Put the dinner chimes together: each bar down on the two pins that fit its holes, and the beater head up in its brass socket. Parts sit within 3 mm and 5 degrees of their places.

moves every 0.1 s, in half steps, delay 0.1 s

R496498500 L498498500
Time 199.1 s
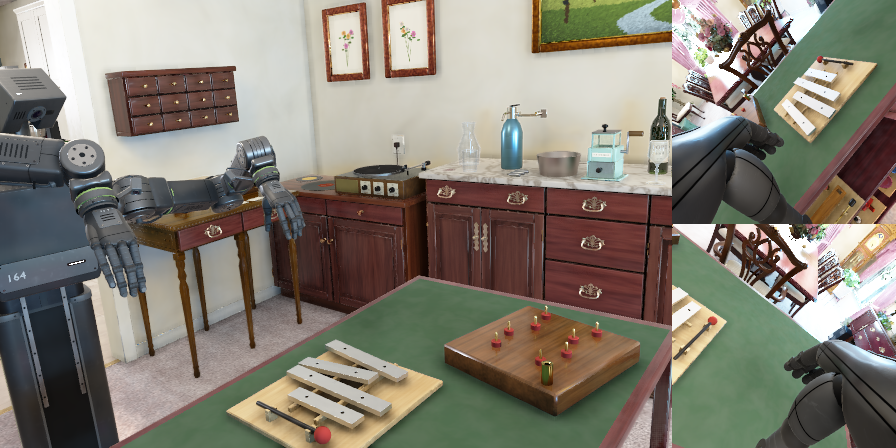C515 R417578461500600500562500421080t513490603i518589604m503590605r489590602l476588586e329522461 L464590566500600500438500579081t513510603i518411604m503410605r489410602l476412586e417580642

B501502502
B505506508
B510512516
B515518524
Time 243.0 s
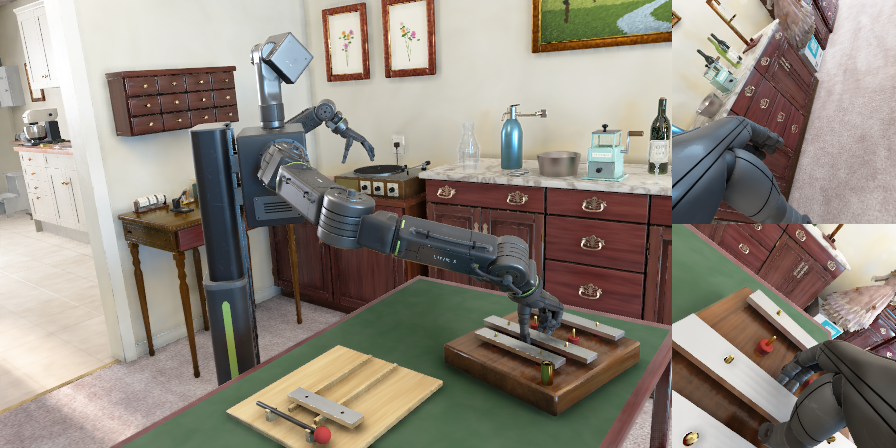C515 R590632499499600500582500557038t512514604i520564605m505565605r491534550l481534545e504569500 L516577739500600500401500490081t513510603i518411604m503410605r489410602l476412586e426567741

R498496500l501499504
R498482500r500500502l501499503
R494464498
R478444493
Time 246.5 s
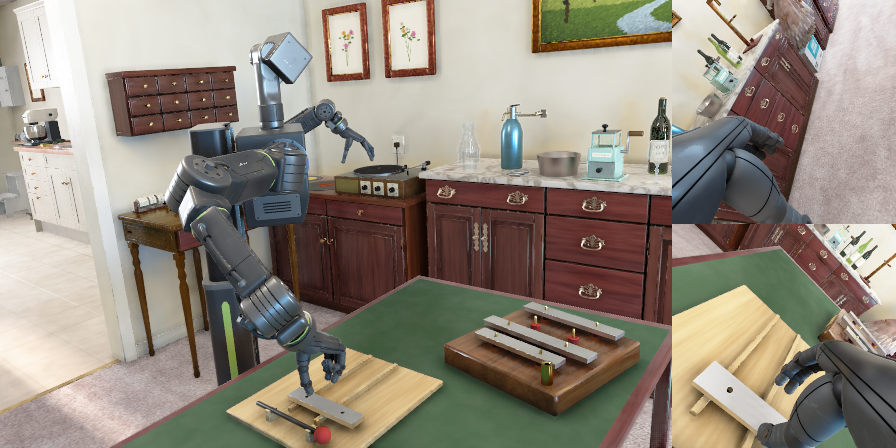C515 R489630465500600500566500575038t513514604i520565605m505564605r491534555l482533550e440550497 L515577739500600500401500490081t513510603i518411604m503410605r489410602l476412586e426567741

hold
R502514500
R502530500
R500544500
R500546500
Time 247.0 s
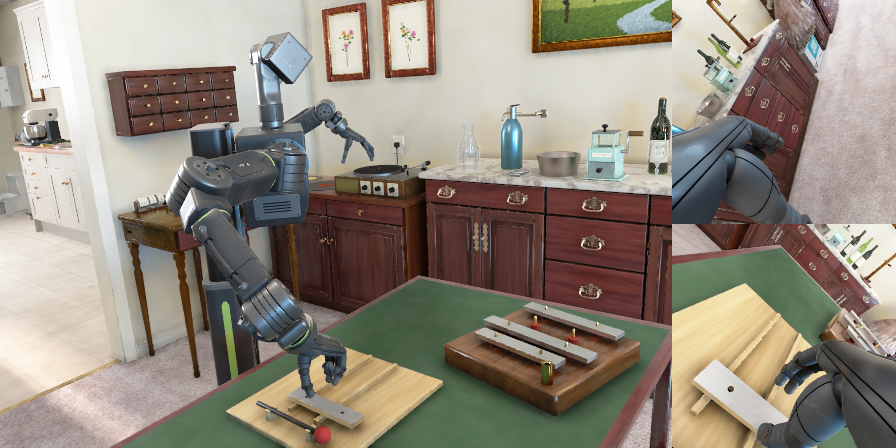C515 R489633465500600500566500575038t513514604i520565605m505564605r491534555l482533550e441552497 L515577739500600500401500490081t513510603i518411604m503410605r489410602l476412586e426567741

R500540500
R500532500e508524497
R500520502e500520500
hold
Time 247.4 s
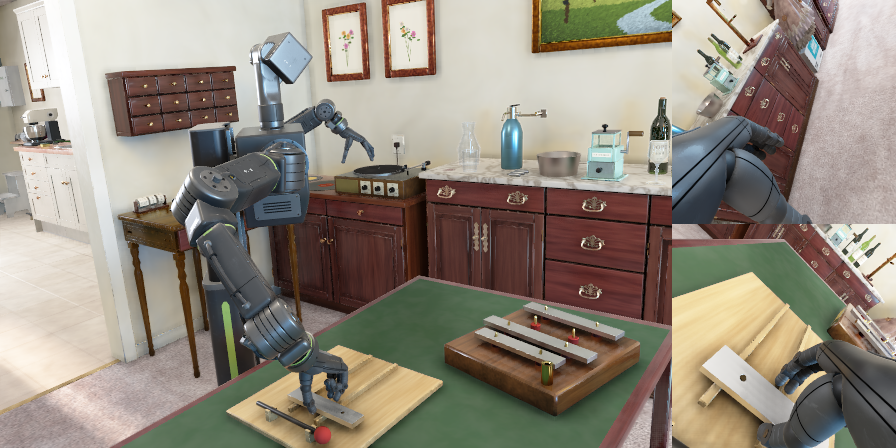C515 R489639465500600500566500575038t513514604i520565605m505564605r491534555l482533550e443555496 L515577739500600500401500490081t513510603i518411604m503410605r489410602l476412586e426567741

Rm500501501
hold
hold
Rt500505500i500495500m500496501
hold
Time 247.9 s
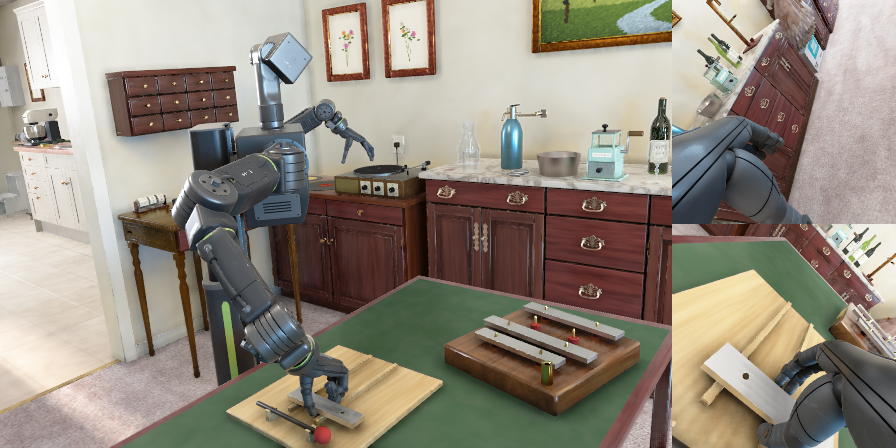C515 R489640465501600500566499575037t513514604i520564605m505563605r491534555l482533550e442557496 L515577740500600500401500490081t513510603i518411604m503410605r489410602l476412586e426567741

Ri500495500
Rt500504500i500496500m500495500
Rt500499500i500499500m500499500
R498502498500500502500t500508499i500496499m500497499r500500499
